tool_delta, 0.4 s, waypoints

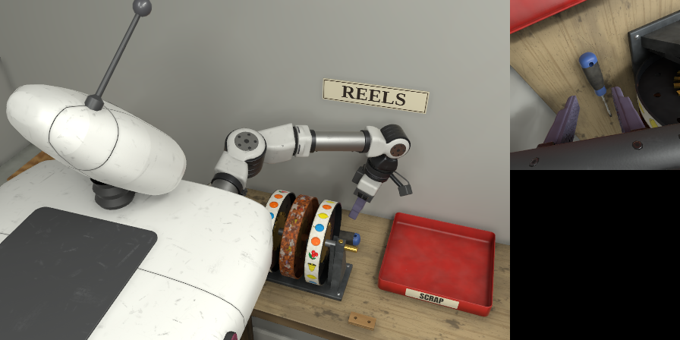R 219 892 984, -32 95 0, -47 -16 -87, 44. Base. Camera 1009, -3 60 80, 100 6 0

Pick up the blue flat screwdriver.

R527498505498499490500 B500500500
